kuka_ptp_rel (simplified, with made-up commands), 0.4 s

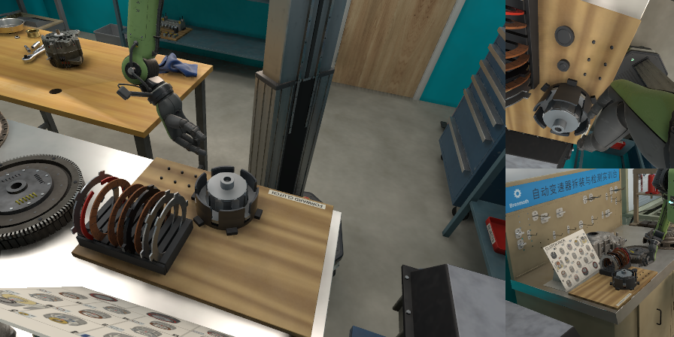R joints -65 46 66 49 -143, 56 -460 146, 94 32 -13, -17 9 -98, 23, tips 14 22 127, 15 75 128, 6 44 88, -10 40 66. Torso joints 926. Base. Camera 606 -745 617, -58 48 -66, 59 81 7

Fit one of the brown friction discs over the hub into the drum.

GRIP(96.0)
SET_thumb({thumb_x 0.9, thumb_y -18.1, thumb_z -3.0})
SET_index({index_x 6.2, index_y 16.6, index_z -3.2})
SET_middle({middle_x 1.1, middle_y 49.2, middle_z 19.4})
